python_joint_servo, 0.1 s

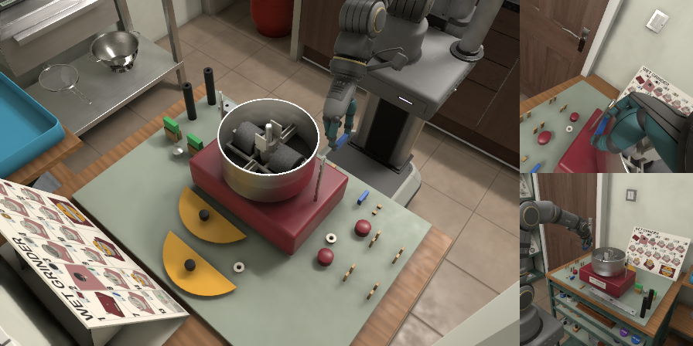R joints -11 11 -2 102 18 26 -1, 550 124 237, 3 27 -96, 100 2 4, 18, tips 13 18 104, 12 60 105, 6 38 52. Torso joints 534. Base. Camera 1038 337 828, -45 -38 -81, -65 76 0
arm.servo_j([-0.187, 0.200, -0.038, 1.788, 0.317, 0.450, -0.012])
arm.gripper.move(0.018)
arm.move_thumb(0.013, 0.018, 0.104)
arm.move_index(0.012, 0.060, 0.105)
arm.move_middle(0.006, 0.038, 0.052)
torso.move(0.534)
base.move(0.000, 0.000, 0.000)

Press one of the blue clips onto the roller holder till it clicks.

arm.servo_j([-0.076, 0.343, -0.028, 1.554, 0.407, 0.566, -0.152])
arm.gripper.move(0.003)
arm.move_thumb(0.014, 0.040, 0.097)
arm.move_index(0.015, 0.039, 0.098)
